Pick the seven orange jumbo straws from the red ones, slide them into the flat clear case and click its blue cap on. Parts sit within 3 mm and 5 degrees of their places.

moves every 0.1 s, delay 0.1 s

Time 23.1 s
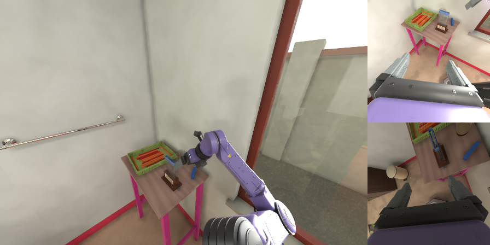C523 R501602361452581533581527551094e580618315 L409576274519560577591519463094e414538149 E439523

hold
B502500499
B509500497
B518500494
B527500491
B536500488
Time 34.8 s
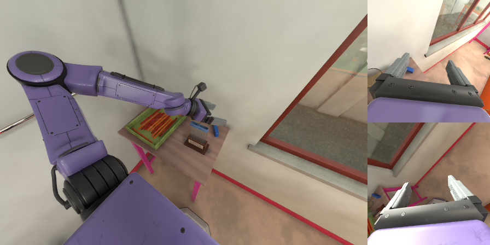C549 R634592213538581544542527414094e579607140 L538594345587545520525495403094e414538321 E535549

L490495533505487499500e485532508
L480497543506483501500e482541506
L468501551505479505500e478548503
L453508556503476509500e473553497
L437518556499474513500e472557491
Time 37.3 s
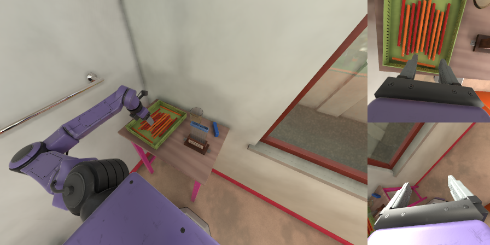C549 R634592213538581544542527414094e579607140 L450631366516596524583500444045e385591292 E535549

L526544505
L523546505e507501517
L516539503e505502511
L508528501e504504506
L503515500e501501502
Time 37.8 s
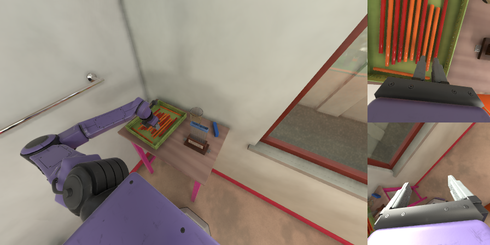C549 R634592213538581544542527414094e579607140 L459648368516596524583500444019e388591299 E535549

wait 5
L500500500
hold
hold
L500504500
L500509500
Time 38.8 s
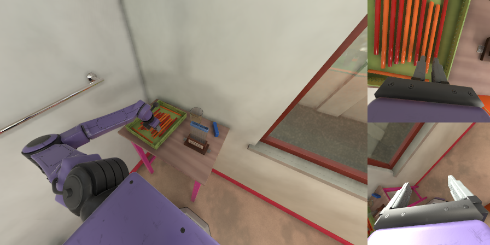C549 R634592213538581544542527414094e579607140 L459650368516596524583500444019e388591299 E535549

L500517500
L500521500
L500520500
L501515500
L501509500
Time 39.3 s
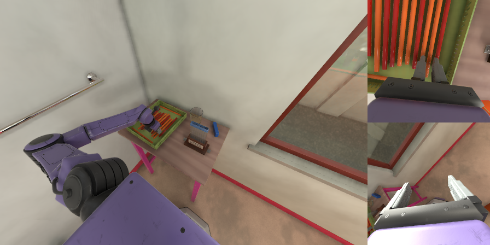C549 R634592213538581544542527414094e579607140 L459657368516596524583500444019e388591300 E535549

L500504500500500500520
hold
hold
hold
L500501500
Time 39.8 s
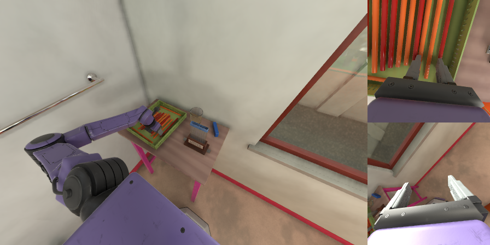C549 R634592213538581544542527414094e579607140 L459658368516596524583500444039e388591300 E535549

L500498500
L500495500
L498495497
L495496493
L491498487
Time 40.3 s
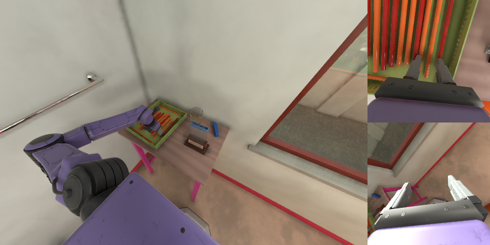C549 R634592213538581544542527414094e579607140 L459657367516596524583500444039e388591299 E535549

L489499482
L490499483
L492500486
hold
L498500497
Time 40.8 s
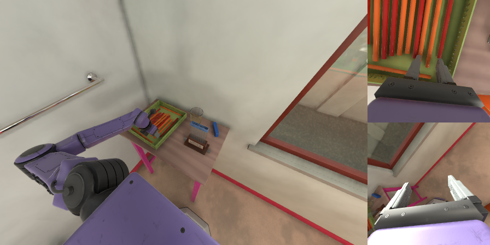C549 R634592213538581544542527414094e579607140 L455656361516596524583500444039e385594291 E535549

L499500499500500500500
L500500500500500500473
L500500500
hold
hold
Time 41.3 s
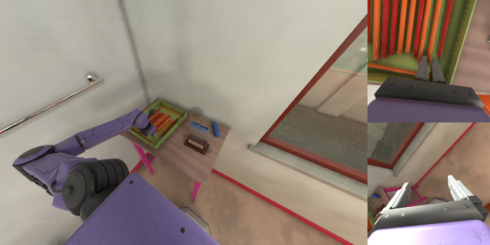C549 R634592213538581544542527414094e579607140 L455656361516596524583500444012e385594290 E535549

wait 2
L500504500
L500508500
L500511500
L500510500
L500507500
hold
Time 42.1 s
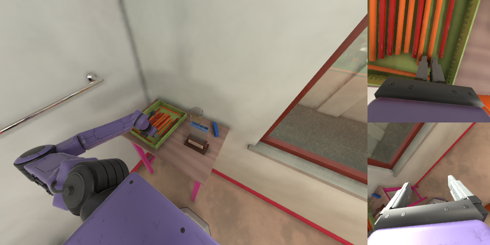C549 R634592213538581544542527414094e579607140 L455660361516596524583500444012e386595291 E535549

L501501500
hold
hold
L500500500500500500497
hold
hold
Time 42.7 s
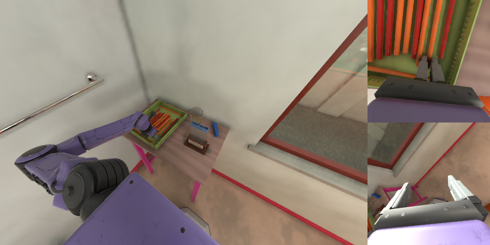C549 R634592213538581544542527414094e579607140 L455660361516596524583500444010e386595291 E535549

hold
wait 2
L500493499
L500485499499499500500
L502469499497498500500
L505456498495497500500
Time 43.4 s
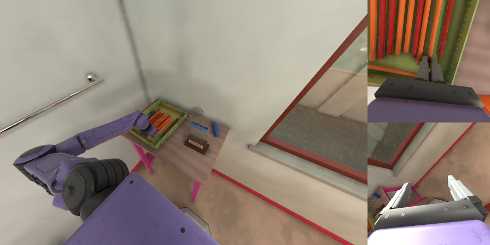C549 R634592213538581544542527414094e579607140 L455656361516596523583499445009e385594291 E535549

L512446496490494499500
L520443492485491499500
L527445490481489499500
L531449489480488499500
L533452488479488499500
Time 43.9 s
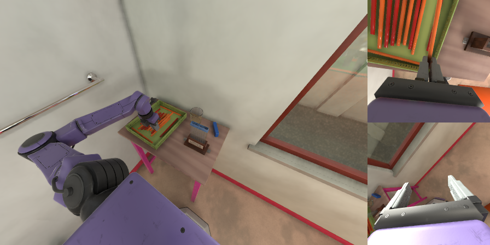C549 R634592213538581544542527414094e579607140 L463633358516599505589488457009e389586303 E535549

L533453488479488499500
L533453487479488499500
L533453488479487499500
L533453488479487499500
L534452488479487499500
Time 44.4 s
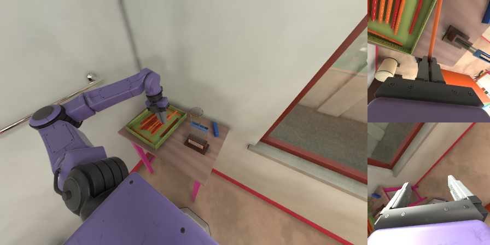C549 R634592213538581544542527414094e579607140 L476615353518596481595478477009e396574316 E535549

L534452488479488499500
L534452488479488499500
L534452489479488498500
L534452489479488498500
L534451489479487498500
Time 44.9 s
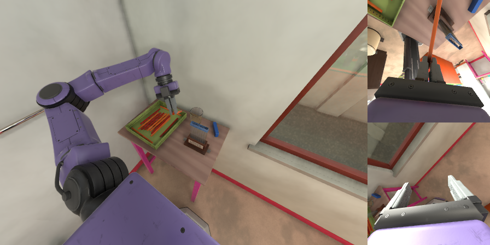C549 R634592213538581544542527414094e579607140 L492593347526585454596473505009e409558326 E535549

L534451489479487499500
L534452489479488499500
L534454490479488499500
L534459491479488498500
L533465493479487498500
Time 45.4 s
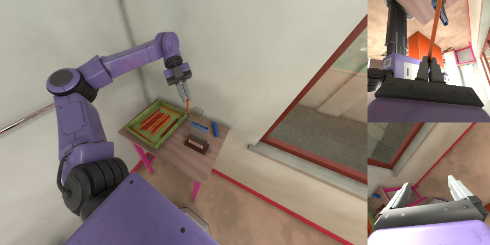C549 R634592213538581544542527414094e579607140 L506572343537567436593478530009e419550330 E535549

L531473495479487498500
L530479496479487499500
L530487497479487499500
L529493499479487499500
L527499500480488498500
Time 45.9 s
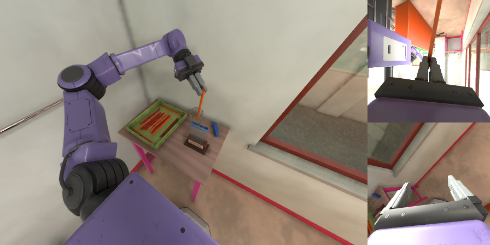C549 R634592213538581544542527414094e579607140 L520564341551545427585490552009e424551333 E535549

L524502501482489499500
L518503501486491499500
L512502501490494499500
L506502500
hold
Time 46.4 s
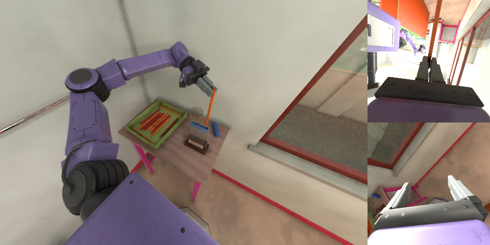C549 R634592213538581544542527414094e579607140 L527565341560529425578500563009e425554334 E535549

L501500500500499500500
hold
hold
L500505500
L500510500499500499500
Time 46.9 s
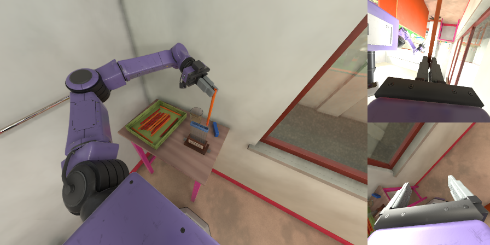C549 R634592213538581544542527414094e579607140 L527565341560529426577500563009e425554334 E535549

L500517501
L500521501
L500526500
L500531500
L500541500
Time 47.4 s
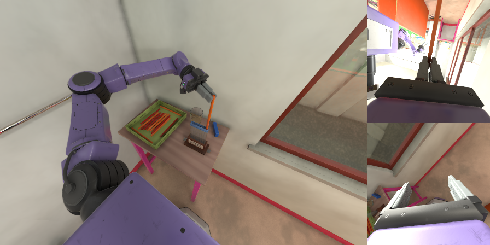C549 R634592213538581544542527414094e579607140 L528574341561528426578500563009e425557335 E535549

L500551500
L500561500
L500565500
L499563500
L499557500
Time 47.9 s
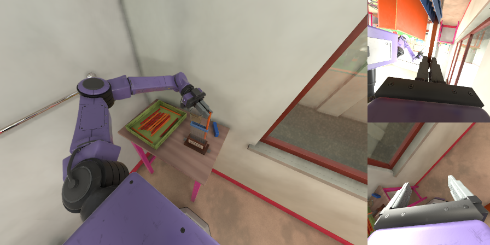C549 R634592213538581544542527414094e579607140 L528599341561528425578500563009e426563337 E535549

L500544500
L500530500501500501508
L500515499
hold
L500501500500500500500
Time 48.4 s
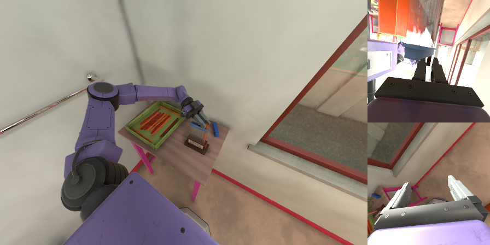C549 R634592213538581544542527414094e579607140 L527611341560529426578500563017e429567338 E535549

L500500500
hold
hold
hold
L497496503502501500500
L493492507504502500500
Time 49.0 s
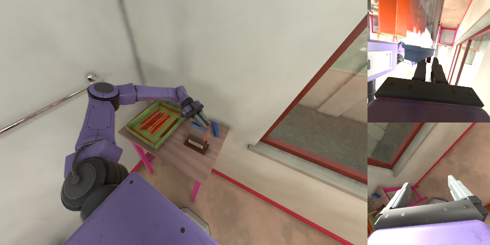C549 R634592213538581544542527414094e579607140 L528611341560529425578500563017e429567338 E535549

L486485514508505500500
L479482518512507501500
L471485519516510501500
L465491517519511501505
L461498515520512501500
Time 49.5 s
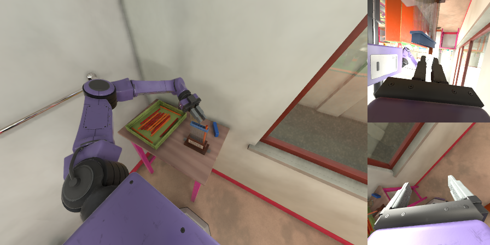C549 R634592213538581544542527414094e579607140 L520606347553541426583491555017e426563337 E535549

L459502514520513500500
L458505513520513501500
L459507513520513501500
L460509513520513501500
L460511513520512501500
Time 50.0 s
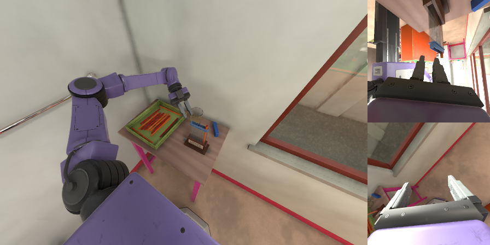C549 R634592213538581544542527414094e579607140 L503607353540562433591478535022e419560333 E535549

L461514513520513501500
L462518513520512501500
L463521514520513501500
L464523514520512501500
L465524514520513501500
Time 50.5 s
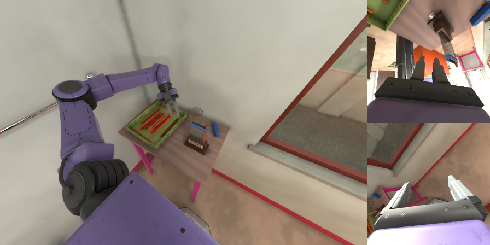C549 R634592213538581544542527414094e579607140 L486614359529580448595472511022e411561328 E535549

L466525514520512501500
L466526513520512501500
L466525514520512501500
L466525514520512501500
L466525514520512501500
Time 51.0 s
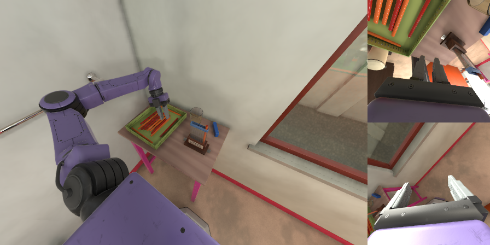C549 R634592213538581544542527414094e579607140 L473623365522592467596473488022e403567323 E535549

L467525514520512501500
L467525514520512502500
L467524515520512501500
L467524515520512501500
L467524515520512501500e484526470
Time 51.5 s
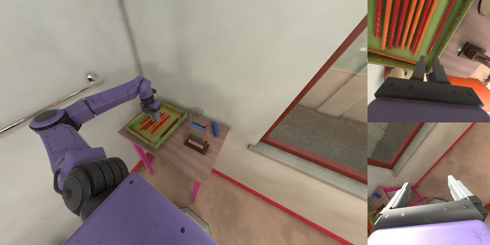C549 R634592213538581544542527414094e579607140 L457635372517598494591482462022e392581310 E535549

L468524514520512501500e485523468
L471525513519511501500
L477526510517510501500
L485524507513507501500
L493520504509505501500
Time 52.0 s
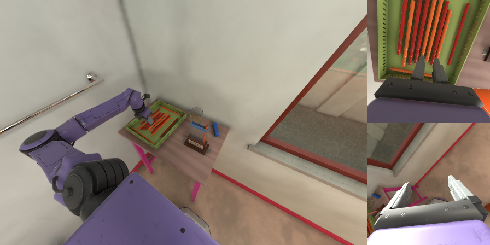C549 R634592213538581544542527414094e579607140 L445646377517597519583496444022e387590298 E535549

L498513502
L500506501502501500500
hold
hold
hold
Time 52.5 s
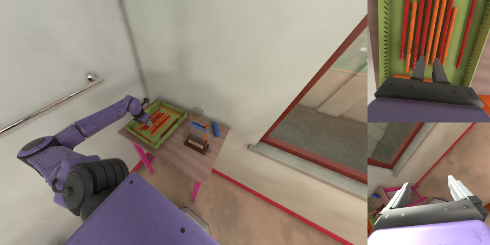C549 R634592213538581544542527414094e579607140 L444650378517596524581500442022e387591296 E535549

L499504500
L499509500
L499516500
L499521500
L499520500
L499515500
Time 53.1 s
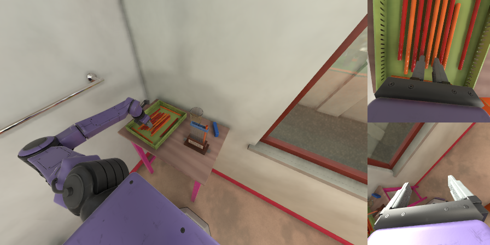C549 R634592213538581544542527414094e579607140 L444656378517596524581500442022e387591297 E535549

L500508500
L500504500500500500526
hold
hold
hold
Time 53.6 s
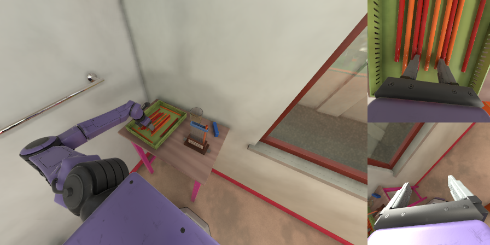C549 R634592213538581544542527414094e579607140 L444658378517596524581500442049e387592298 E535549

L499502500
L500499500
L499496500
L498495499
L497495497
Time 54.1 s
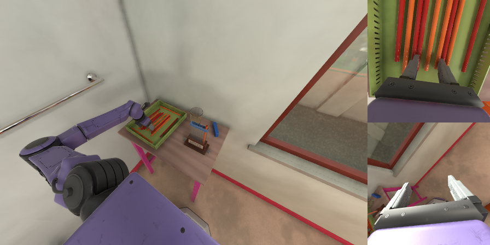C549 R634592213538581544542527414094e579607140 L443658378517596524581500442048e387592297 E535549

L496498495
L496498496
L497499497
hold
hold
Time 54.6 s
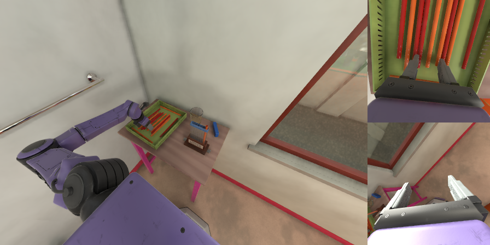C549 R634592213538581544542527414094e579607140 L442656377517596524581500442048e386592295 E535549

L500500500500500500464
hold
hold
hold
hold
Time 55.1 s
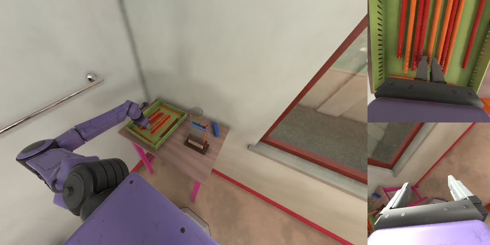C549 R634592213538581544542527414094e579607140 L442657377517596524581500442012e386592294 E535549

hold
L500504500
L500508499
L500511499
L500511500
L500507500
hold
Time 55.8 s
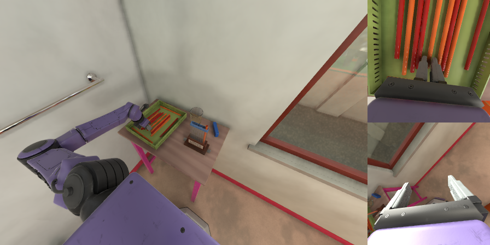C549 R634592213538581544542527414094e579607140 L442660376517596524581500442012e386593295 E535549

hold
hold
L500500500500500500497
hold
hold
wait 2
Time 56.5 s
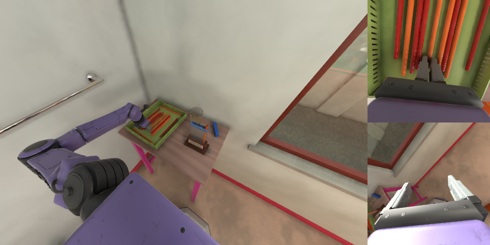C549 R634592213538581544542527414094e579607140 L442661376517596524581500442010e386593295 E535549

hold
L500493500
L500485500499499500500
L501477499498499500500
hold
L501491499
hold
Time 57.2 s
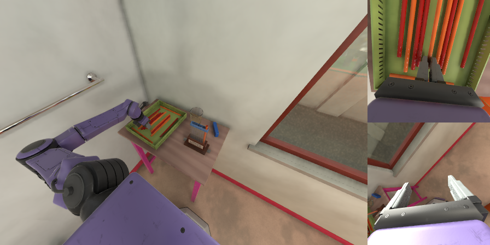C549 R634592213538581544542527414094e579607140 L442654376517596522582499443010e386592295 E535549

L500499500
hold
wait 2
L500494500499500500500
L501486499498499500500
L506472497495497500500
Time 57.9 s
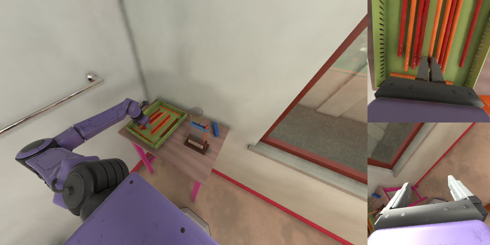C549 R634592213538581544542527414094e579607140 L442654376517596522582499443010e386591295 E535549

L512460493491494500500
L522453489487492500500
L529453485483490499500
L535455482480488499500
L537456481479488499500
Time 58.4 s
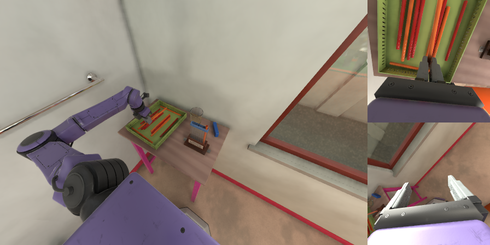C549 R634592213538581544542527414094e579607140 L448638373516598510586491450010e388586301 E535549

L538456480479488500500
L538456480480488500500
L538457480480488499500
L538457481480487499500
L538457481479488499500
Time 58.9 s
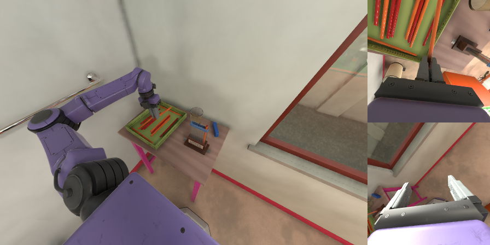C549 R634592213538581544542527414094e579607140 L466618364518597481594478474010e397572317 E535549

L538456481479488499500
L539456481479488499500
L539455481480488499500
L539456481480488499500
L539456481480488499500
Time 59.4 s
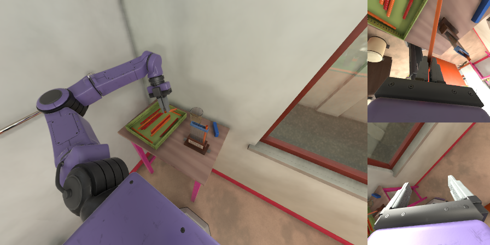C549 R634592213538581544542527414094e579607140 L482599355524587457596473499010e407561325 E535549

L539455482480487499500
L539455483480487499500
L538456483479488499500
L538458484479488499500
L537462486480488499500
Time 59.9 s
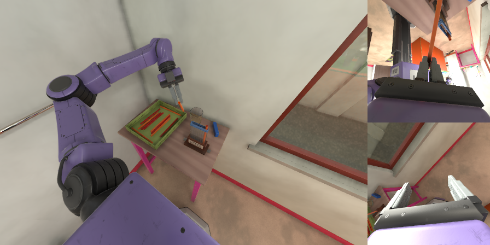C549 R634592213538581544542527414094e579607140 L497582349533573440594475522010e414555329 E535549

L536467488480487499500
L534473490480487499500
L532478492479487499500
L530484495480488498500
L529489497480488499500
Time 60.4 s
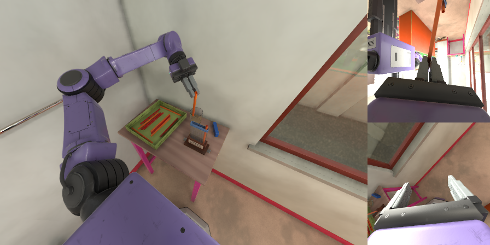C549 R634592213538581544542527414094e579607140 L514567343547551428587486547010e422553333 E535549

L526493499481488499500
L523496500483489499500
L517498501487491499500
L512499500491494499500
hold
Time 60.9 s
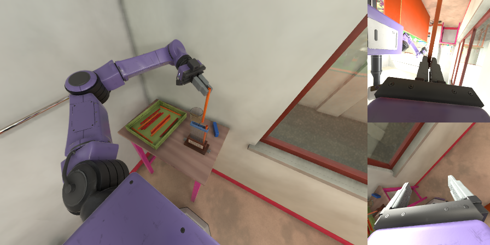C549 R634592213538581544542527414094e579607140 L524565343559532426579499562010e424556334 E535549

hold
hold
hold
L500505501
L500510501
L500517501499500500500
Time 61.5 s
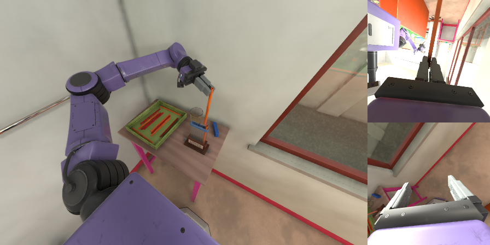C549 R634592213538581544542527414094e579607140 L525565343560529426578500563010e424556334 E535549

L500521501
L500525501
L500529500
L500540500
L500551500
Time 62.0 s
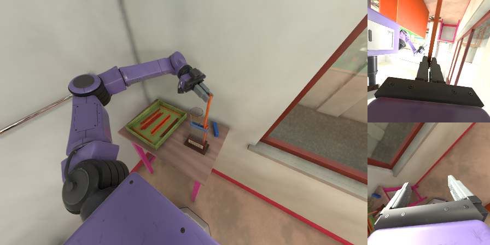C549 R634592213538581544542527414094e579607140 L525574343560529426578500563010e424559335 E535549

L499561500
L499565500
L499564500
L500557500
L500544500
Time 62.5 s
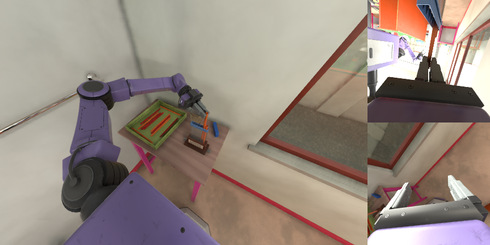C549 R634592213538581544542527414094e579607140 L525601343560529425578500563010e425567337 E535549

L500530499501500500508
L500516500
hold
L500502500
hold
